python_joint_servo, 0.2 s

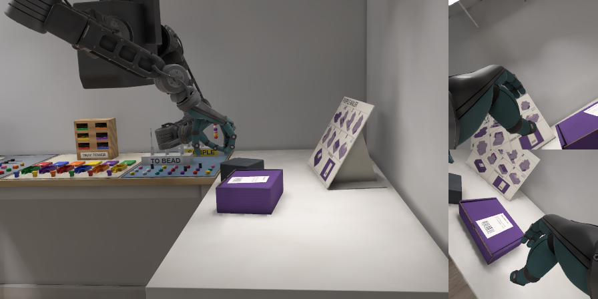R joints 17 103 -46 132 78 -23 11, 378 -329 193, -5 8 -100, 87 49 0, 60, tips 15 10 125, 21 84 125, 4 84 125, -12 85 122. L joints 19 27 -95 115 -83 -88 93, 338 -18 173, 88 -9 -47, -47 5 -88, 59, tips 15 -10 124, 21 -84 125, 4 -83 125, -13 -84 122. Torso joints 515. Base. Camera 738 -1619 422, -24 96 -17, 97 24 -5
right.servo_j([0.289, 1.802, -0.798, 2.306, 1.360, -0.406, 0.200])
right.gripper.move(0.060)
right.move_thumb(0.015, 0.010, 0.125)
right.move_index(0.021, 0.084, 0.125)
right.move_middle(0.004, 0.084, 0.125)
right.move_ring(-0.012, 0.085, 0.122)
left.servo_j([0.324, 0.476, -1.656, 2.016, -1.447, -1.539, 1.631])
left.gripper.move(0.059)
left.move_thumb(0.015, -0.010, 0.124)
left.move_index(0.021, -0.084, 0.125)
left.move_middle(0.004, -0.083, 0.125)
left.move_ring(-0.013, -0.084, 0.122)
torso.move(0.515)
base.move(0.000, 0.000, 0.000)

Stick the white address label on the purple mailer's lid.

finish()
